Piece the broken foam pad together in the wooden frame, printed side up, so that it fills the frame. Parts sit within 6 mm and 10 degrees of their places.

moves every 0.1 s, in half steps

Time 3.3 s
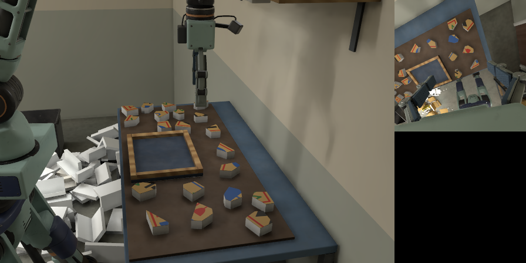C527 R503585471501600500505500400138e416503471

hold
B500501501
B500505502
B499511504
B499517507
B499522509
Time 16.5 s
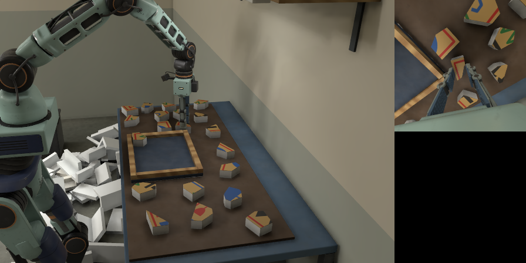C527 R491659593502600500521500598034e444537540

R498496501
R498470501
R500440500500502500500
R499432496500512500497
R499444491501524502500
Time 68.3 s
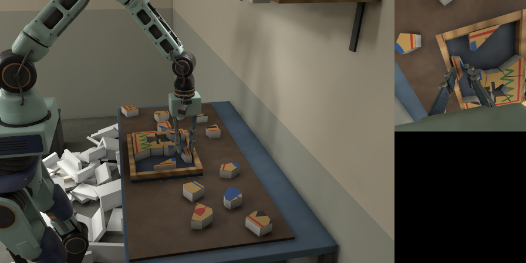C527 R493655534502600499402501479030e431522541

hold
hold
hold
hold
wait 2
R500478497
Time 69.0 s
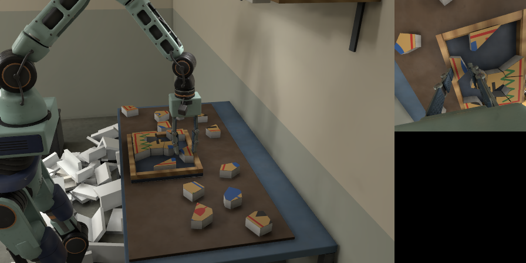C527 R493655534502600499402501479045e431523541

R501456492
R505456469500504500500
R510468442500510500517
R516484411500514500500
R520494389500516500500
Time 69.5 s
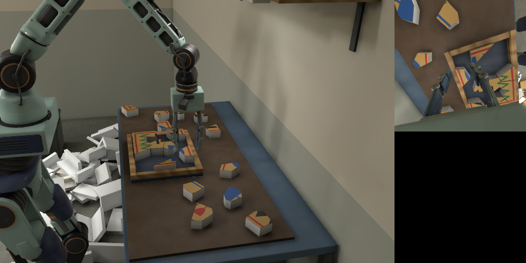C527 R496646519502600499401502486061e429519535

R522500375501520502500
R524502371501520502500
R524500371500520500500
R522502375500520500500
R522508370500520500500
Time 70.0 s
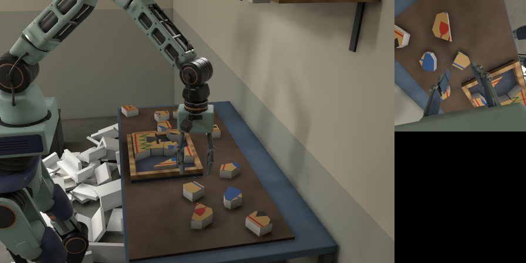C527 R502646484501600500400501506062e438525520

R522516375500518500500
R522524382499516498500
R519528391499516498500
R513526425499512498500
R508518455499508498500
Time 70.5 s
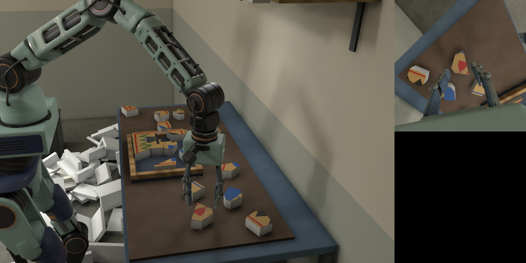C527 R507653456500600500402500519062e447537504

R505510482
hold
hold
R501498502
R500502500
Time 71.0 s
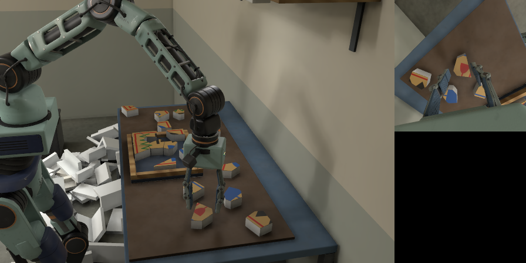C527 R507654455501600500402501520062e448539502

R500516500
R498528501
R500524500
R500512500
R500506500
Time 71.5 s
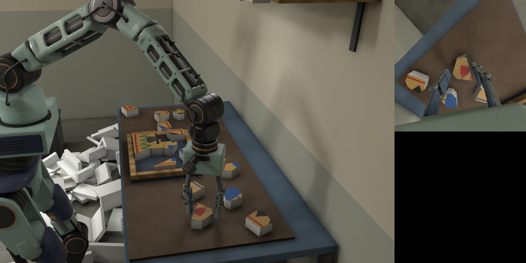C527 R507658455501600500402501520062e449541501

R500502500500500500468
hold
hold
R500500500
hold
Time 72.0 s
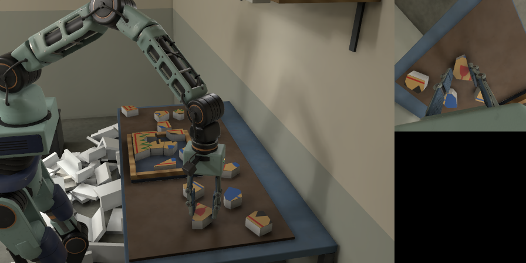C527 R507658455501600500402501520046e449541501

hold
R500496500
R500470500
R501442502499498498500
R495434511499488498500
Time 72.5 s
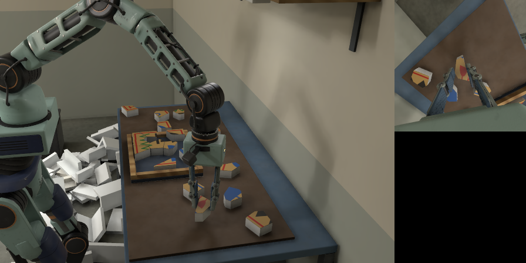C527 R507650455502600499402502519034e447538502

R487444524500474500500
R477458543501452502500
R467474562501432502496
R459486575501418502500
R457496581500410503500
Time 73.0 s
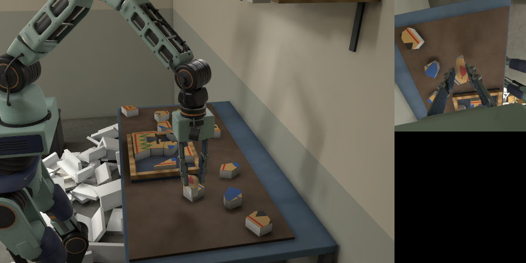C527 R499642471501600500408501461033e437524507

R457500581501408502500
R458500580501410502500
R457498581501408502500
R455500583501408502500
R456500580501410502500
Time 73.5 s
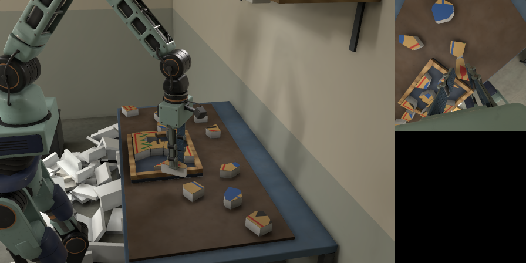C527 R487642493500600500471500404033e426514511

R456500580501410502500
R457502581501410502500
R458506580500410500500
R459512575500416500500
R464514567501424502500
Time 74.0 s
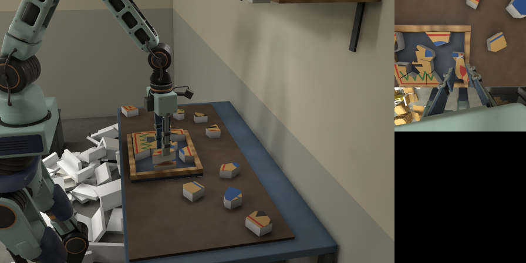C527 R476644515501600499551499414033e418508514

R474512550501444502500
R485508530501466502500
R492504513503484500500
R498502504
hold
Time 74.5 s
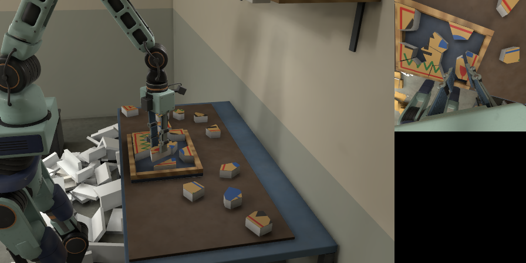C527 R473645520500600500570500428033e417508515

hold
R500506497499502498500
R500512497
R502520499
R502526499
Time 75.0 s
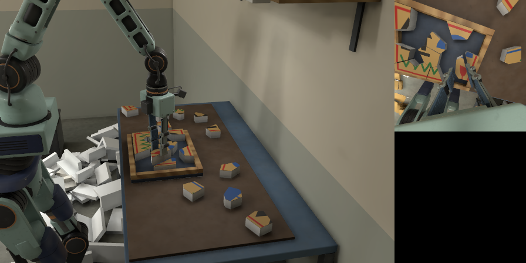C527 R473649520501600500569499428033e419509515

R500528500
R498524501
R498514501
R500506500500500500522
hold
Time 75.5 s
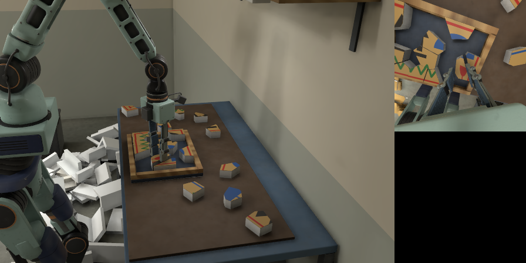C527 R473653520501600500569499428033e422511515

hold
R500500500
hold
hold
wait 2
R505482497500498500500
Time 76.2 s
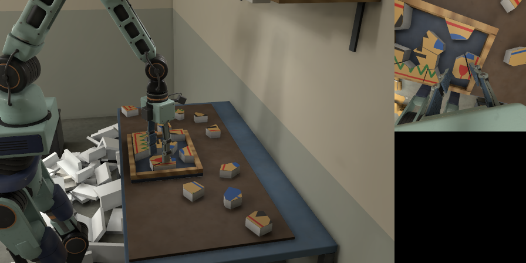C527 R473653520500600500569500428055e422511515

R513466491500496500500
R533466474500486500500
R558478457500476500508
R584490439500468500500
R599498429500460500500e553542461
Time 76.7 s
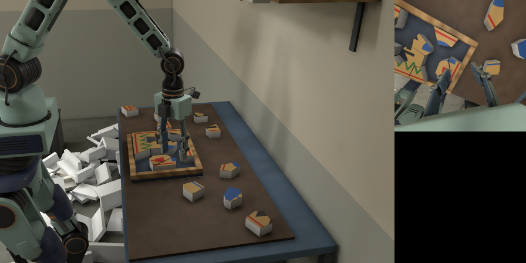C527 R488646509501600500583499444063e424513509

R606502421500456500500
R606504421500458500500
R603508421500458500500
R604516422499458498500
R599524426498460497500
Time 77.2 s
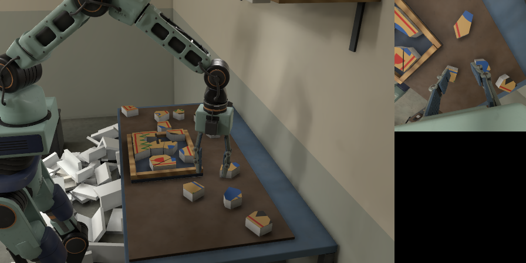C527 R516648487499600500598501481063e441531496

R589528435500464497500
R564526453500474497500
R543520470498484497500
R519510489498492497500
hold
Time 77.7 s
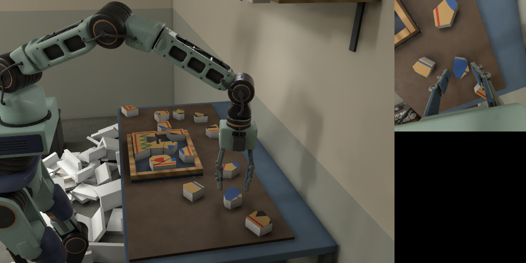C527 R529653478499600499600501499063e450548490

hold
R500500500
R500502500
R500516500
R497528500
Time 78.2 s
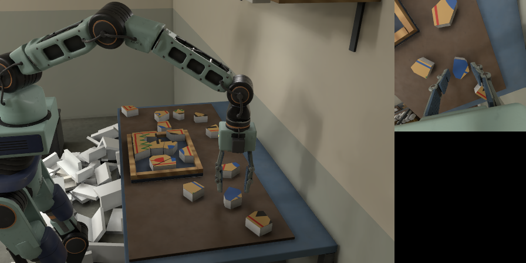C527 R529656478500600499600500499063e450549490

R498526501
R500514500
R500506500
R500502500499500498468
hold
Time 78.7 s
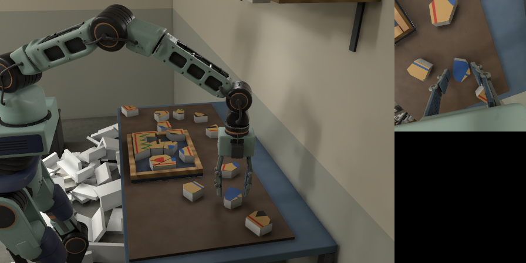C527 R528659478501600499600499499059e450550490

hold
hold
hold
hold
R500496500
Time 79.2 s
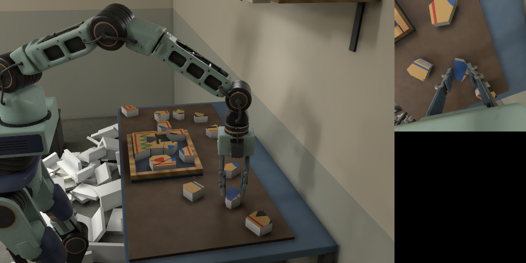C527 R529658478501600499600499499039e450550490

R500470500
R498440501501502502500
R491434509501512502500
R482442520500526500500
R467458540498550501500
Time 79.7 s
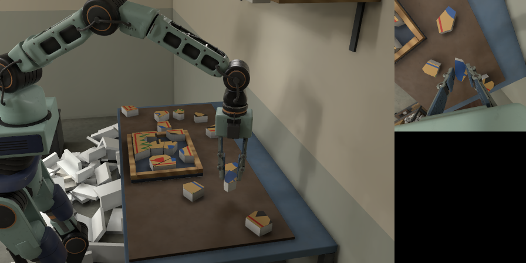C527 R526644481501600499599499484034e446541492

R452472558500570503496
R442488567501582502500
R437496571501590502500
R437498573501592502500
R437498573500594503500
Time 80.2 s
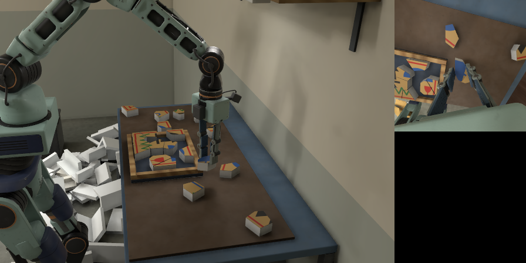C527 R510642500500600500557500418033e438525506

R437500573500594503500
R437500573501594502500
R438504572500592500500
R437506571500592500500
R440510568500586500500
